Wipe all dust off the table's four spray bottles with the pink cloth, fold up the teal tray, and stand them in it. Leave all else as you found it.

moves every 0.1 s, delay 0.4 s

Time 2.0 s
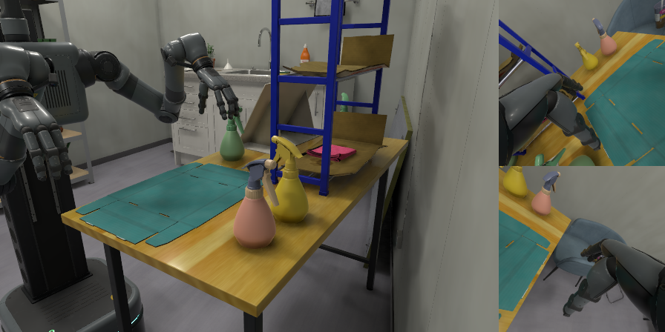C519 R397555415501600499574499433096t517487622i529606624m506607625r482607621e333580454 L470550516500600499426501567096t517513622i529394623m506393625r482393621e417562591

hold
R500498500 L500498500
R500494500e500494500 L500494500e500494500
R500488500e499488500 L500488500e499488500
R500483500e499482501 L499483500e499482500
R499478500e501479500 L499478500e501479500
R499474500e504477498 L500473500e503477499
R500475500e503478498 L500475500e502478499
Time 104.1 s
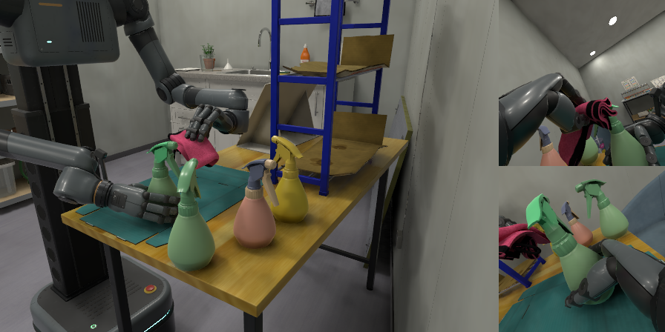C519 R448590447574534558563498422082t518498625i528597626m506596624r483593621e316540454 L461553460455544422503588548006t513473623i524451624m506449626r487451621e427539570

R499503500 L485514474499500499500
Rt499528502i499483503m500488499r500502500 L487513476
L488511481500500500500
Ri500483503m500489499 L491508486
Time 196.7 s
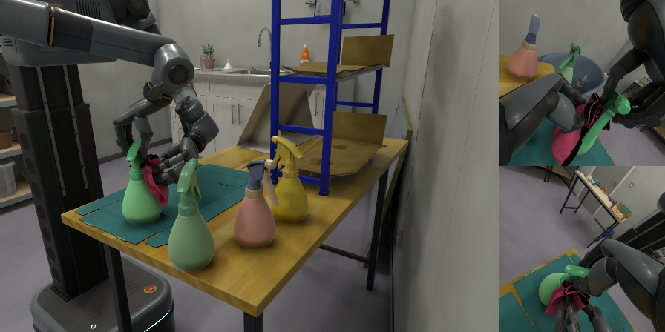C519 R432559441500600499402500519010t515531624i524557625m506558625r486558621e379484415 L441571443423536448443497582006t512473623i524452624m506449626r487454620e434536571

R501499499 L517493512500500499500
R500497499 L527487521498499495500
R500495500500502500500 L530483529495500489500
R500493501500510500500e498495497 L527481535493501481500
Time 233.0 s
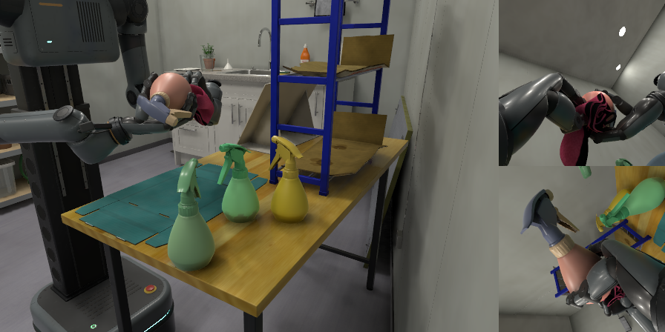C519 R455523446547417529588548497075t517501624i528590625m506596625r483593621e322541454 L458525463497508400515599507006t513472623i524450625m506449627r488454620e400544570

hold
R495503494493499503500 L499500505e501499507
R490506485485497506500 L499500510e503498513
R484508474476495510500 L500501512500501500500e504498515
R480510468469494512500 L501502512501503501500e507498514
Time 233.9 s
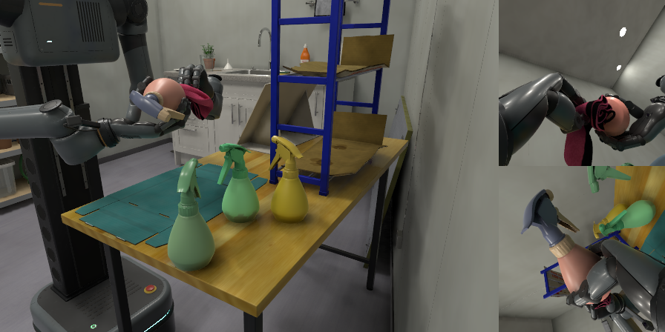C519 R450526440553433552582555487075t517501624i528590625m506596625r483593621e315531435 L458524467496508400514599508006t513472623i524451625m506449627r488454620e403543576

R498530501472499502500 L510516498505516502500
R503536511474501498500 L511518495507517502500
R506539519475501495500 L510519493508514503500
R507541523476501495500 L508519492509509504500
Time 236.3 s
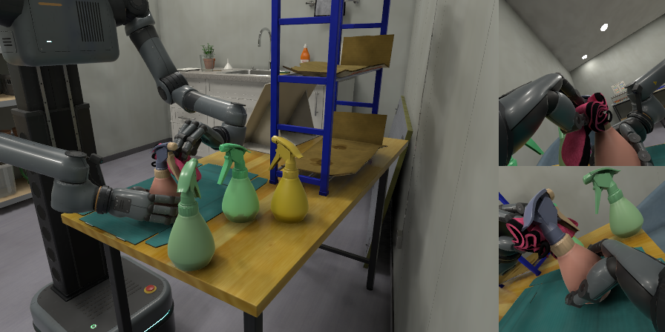C519 R448590446562534571576498435075t519501624i528590624m506595625r483592621e321538447 L452561447446543428509588546006t513472623i524451625m506449626r488455619e432537556

hold
L501504495
L509509491
L514513487
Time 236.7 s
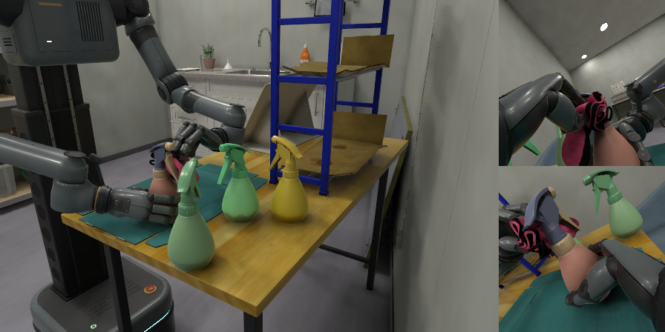C519 R448590446562534571576497435075t519501624i528590624m506595625r483592621e321538447 L452561446446543428509588546006t513472623i524451625m506449626r488455619e432537556

Rt497536497 L515515486
L508513491
L495506501
L484499510
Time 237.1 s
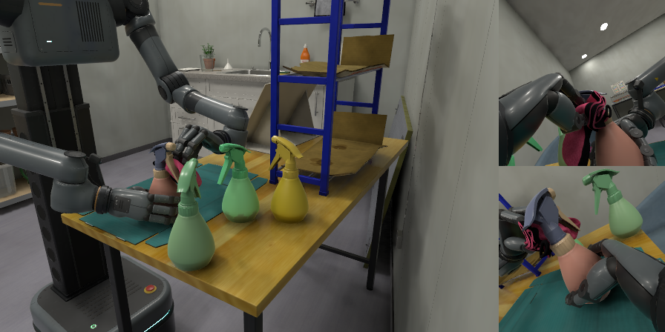C519 R448590446562534571576498435075t519501624i528590624m506595625r483592621e321539447 L455563444445543428509588546006t513472623i524451624m506449626r488455619e433536553

L478497515
L478496515
R500507500t502537498m500483499r500495500 L477498514
L482500509
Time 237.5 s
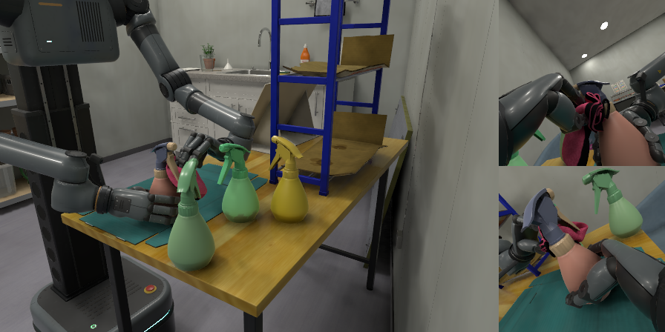C519 R448590446562534571576498435075t518501624i527590624m506595625r483592621e321538447 L455567444446544428509588547006t513472623i524451625m506449626r488455619e434535550

L496502498
L509504488
L517505483
L520506482
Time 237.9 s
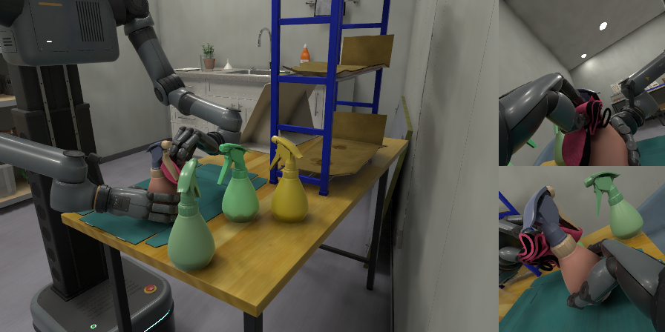C519 R448589446562534571576496435075t516500623i527588625m506594625r483592621e321539448 L448564450447544427509588546006t513472623i524451625m506449626r488455619e427539559

Rt497537498r500495500 L520506482
L515502487
L504492497
Rt497537498 L493485505
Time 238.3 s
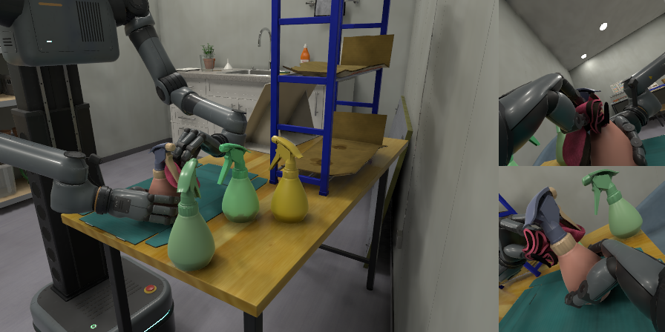C519 R448590446562534571576498435075t519501623i527589625m506594625r483591621e321539447 L455566445445543428509588546006t513472623i524451625m506449626r488455619e433536551

L487484509
L491488506
Rt497537498 L503494495
L515498486
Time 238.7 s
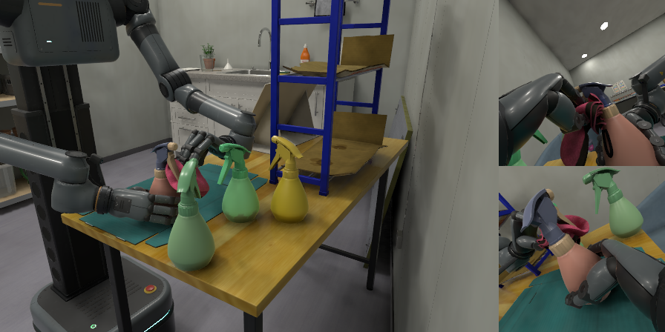C519 R449590446561534571576498435075t519501623i527589625m506594625r483591621e321538447 L457564442445544429509588547006t513472623i524451625m506449626r488455619e436533546

L521500482
L515500487
Rt496537498i499478499 L498500499
L485501510
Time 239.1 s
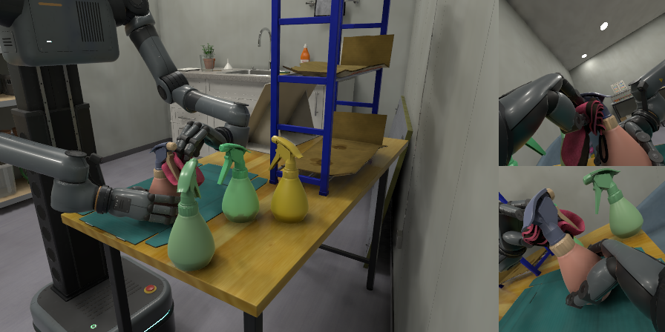C519 R448590446562534571576498435075t518501623i527589625m506594625r483591621e321538446 L457560442445544428509588547006t513473623i524451624m506449627r488455619e434535550

L480501515
L485501510
L501501497
L515501486
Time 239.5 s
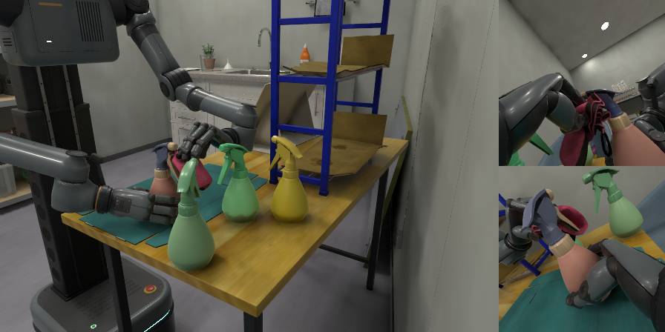C519 R449590446562534571576498435075t518501623i527589625m506594625r483591621e321538446 L459560441445544429509588547006t513473623i524451624m506449627r488455619e437533546

L521501481
Rt495537498i499478499 L515500486
L499500499
L486501510
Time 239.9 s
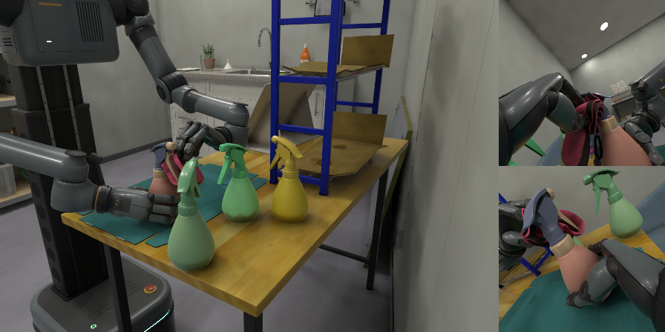C519 R448590446562534571576498435075t517501623i527589625m506595625r483592621e321538446 L456560443446544428509588547006t513473623i524451624m506449627r488455619e432536552

L480501515
Rt502537498 L485500509
L500501496
L514501486
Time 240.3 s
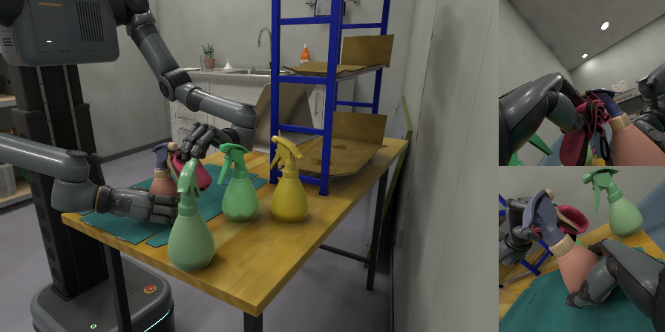C519 R448590446561534571576498435075t517500623i527589625m506594625r483592621e321538446 L458560441446544428509588547006t513473623i524451624m506449627r488455619e434534548

L521501482
Rt498537498 L515500486
L499500499
Rt497537498 L485500510
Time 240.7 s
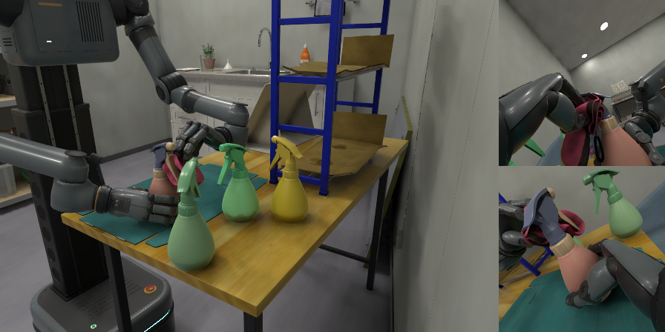C519 R449590446562534571576498435075t519501623i527589625m506594625r483591621e321538446 L457560442445544428509588547006t513473623i524451624m506449627r488455619e433535549

L480500515
L479500514
Rt502537498 L479500513
L480499512
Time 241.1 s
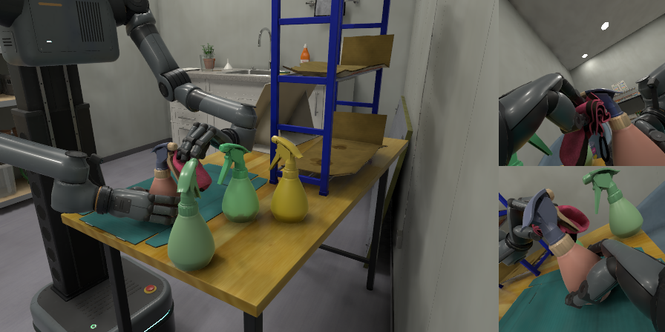C519 R448590446562534571576497435075t519500623i527589625m506594625r483591621e321538447 L457560441446544428509588547006t513473623i524451624m506449627r488455619e434535548

L480497512
L485496509
L498496499
L510496489
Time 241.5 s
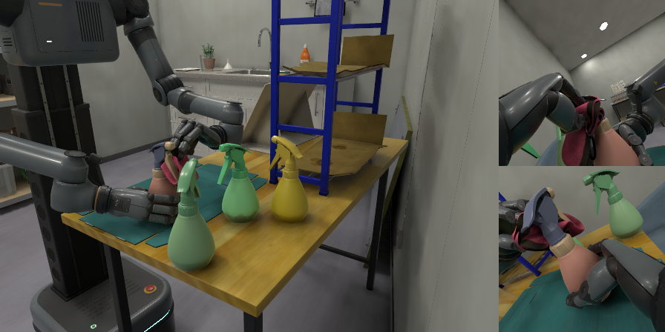C519 R448590446562534571576497435075t518500623i527589625m506594625r483591621e321538447 L450560447446544428509588547006t513473623i524451624m506449626r488455619e428538555

L516496484
Rt498537498 L512497489
L498498500
L490498506
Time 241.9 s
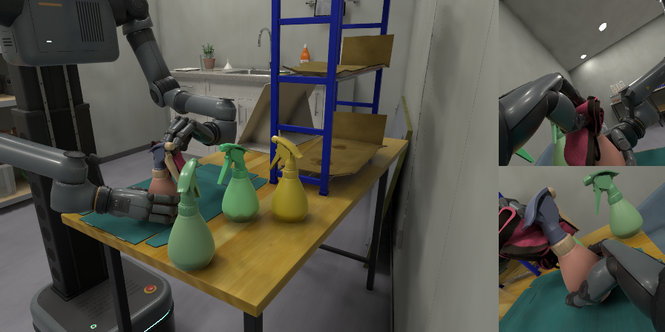C519 R448590446562534571576497435075t519501623i527589625m506594625r483591621e321539447 L447558450446544428509588547006t513473623i524451624m506449626r488455619e424540560

Rt497537498 L491498504
hold
L499500498
hold
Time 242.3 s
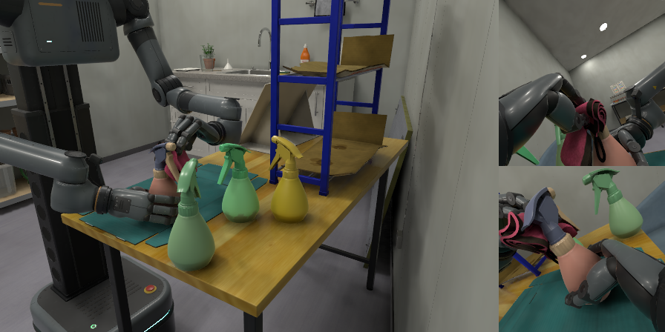C519 R448590446562534571576497435075t519501623i527589625m506594625r483591621e321538447 L449557448446544428509588547006t513473623i524451624m506449626r488455619e427539557

Rt501537498
hold
hold
hold
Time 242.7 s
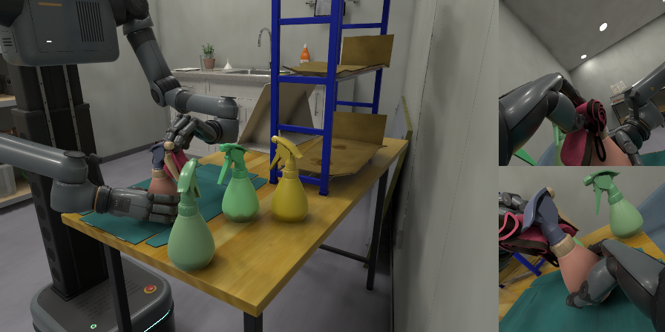C519 R448590446562534571576497435075t517500623i527589625m506594625r483591621e321539447 L448557449446544428509588547006t513473623i524451624m506449626r488455619e425540559

hold
hold
hold
hold
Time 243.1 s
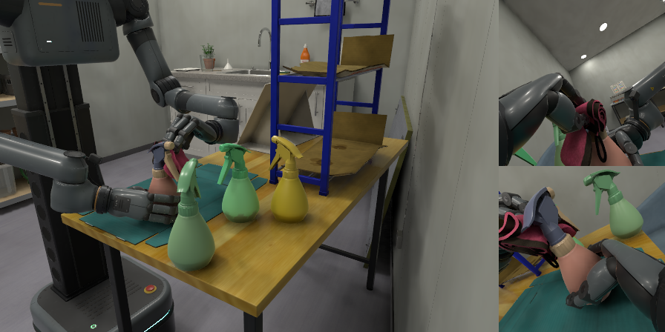C519 R448590446562534571576497435075t518500623i527589625m506594625r483591621e321539447 L448557449446544428509588547006t513473623i524451624m506449626r488455619e425540559

hold
hold
hold
hold
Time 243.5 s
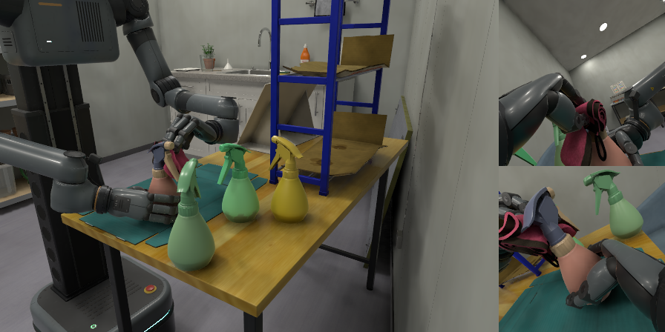C519 R448590446562534571576497435075t518500623i527589625m506594625r483591621e321539447 L448557449446544428509588547006t513473623i524451624m506449626r488455619e425540559

hold
hold
hold
hold
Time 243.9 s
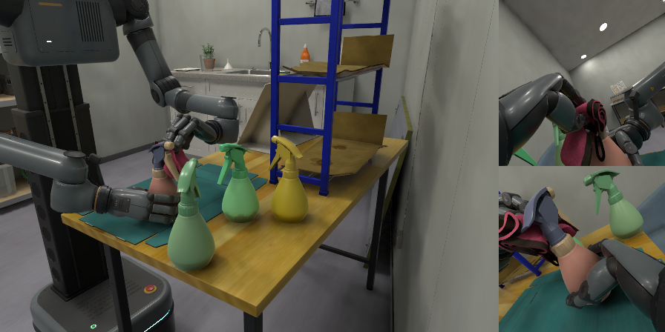C519 R448590446562534571576497435075t518500623i527589625m506594625r483591621e321539447 L448557449446544428509588547006t513473623i524451624m506449626r488455619e425540559

hold
hold
hold
hold
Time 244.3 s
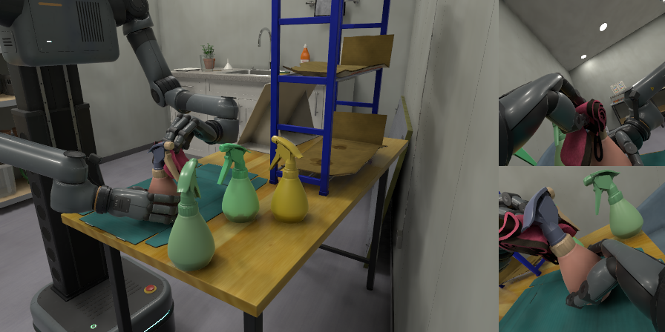C519 R448590446562534571576497435075t518500623i527589625m506594625r483591621e321539447 L448557449446544428509588547006t513473623i524451624m506449626r488455619e425540559

hold
hold
hold
hold
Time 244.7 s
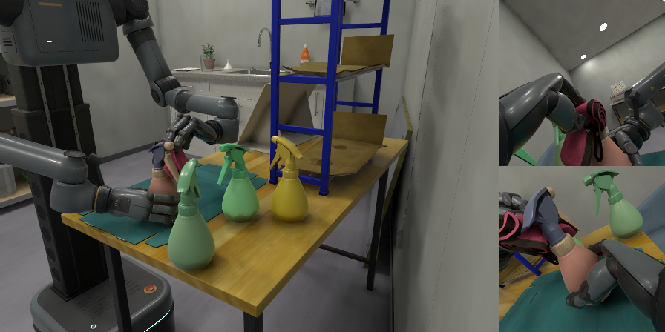C519 R448590446562534571576497435075t518500623i527589625m506594625r483591621e321539447 L448557449446544428509588547006t513473623i524451624m506449626r488455619e425540559

hold
hold
hold
hold
